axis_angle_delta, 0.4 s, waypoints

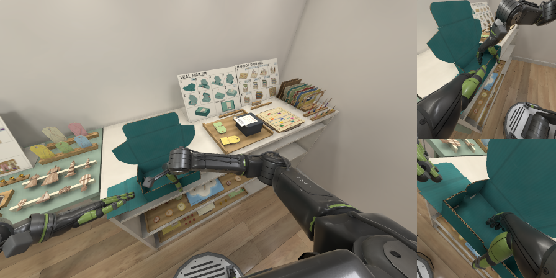R 433 58 864, -11 -6 -99, 88 47 -12, 89, tips 15 -5 124, 22 99 125, 4 99 126, -13 100 121, -28 99 105. L 281 234 925, -27 -42 -87, -86 51 3, 25, tips 55 -104 74, 26 -138 103, 4 -150 106, -17 -142 101, -40 -122 86. Base. Camera 98 -17 1404, 71 -16 -68, -22 -98 0

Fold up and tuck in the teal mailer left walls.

right position: -0.2 -0.1 -1.1; rotation: -0.40 0.91 0.10 2.6; gripper: 9.5; thumb: 0.0 0.0 0.0; index: 0.0 0.0 0.0; middle: 0.1 1.4 0.0; ring: 0.0 0.0 0.0; little: 0.0 0.1 0.0
left position: -3.2 3.3 -3.9; rotation: 0.29 -0.90 -0.33 16.4; gripper: 2.7; thumb: 0.1 0.0 -0.1; index: 0.1 -0.6 -0.7; middle: 0.0 -0.4 -0.5; ring: -0.1 -0.3 -0.4; little: 0.0 0.0 0.0
base: 0.0 0.0 0.0
